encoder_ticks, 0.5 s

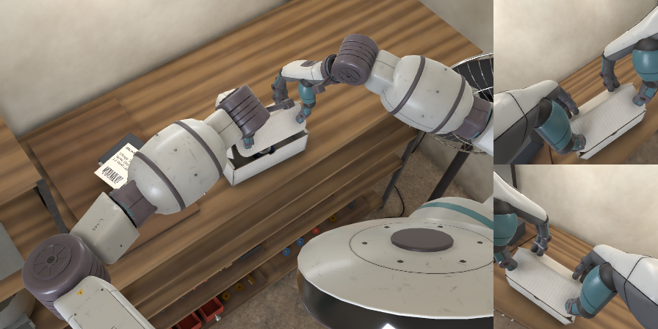R joints 17 66 -1 118 59 -70 34, 582 -430 1020, -5 16 -99, 100 -6 -6, 48, tips 22 24 154, 30 91 155, 6 93 154. L joints 84 7 -82 98 42 -80 75, 607 -287 1021, -10 -12 -99, -95 30 6, 48, tips 21 -24 153, 30 -92 155, 6 -93 155. Torso joints 539. Base. Camera 26 310 2158, 37 -40 -84, -68 -74 5
2237,2793,2033,3395,2718,1250,2436,48,22,24,154,30,91,155,6,93,154,3004,2127,1112,3166,2526,1142,2900,48,21,-24,153,30,-92,155,6,-93,155,539,0,0,2048

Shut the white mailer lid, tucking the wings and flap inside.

2007,2613,2224,3481,2500,1474,2358,48,21,24,154,30,92,154,6,92,155,2955,2167,1013,3281,2153,1181,3050,47,21,-24,153,30,-92,155,6,-92,154,539,0,0,2048
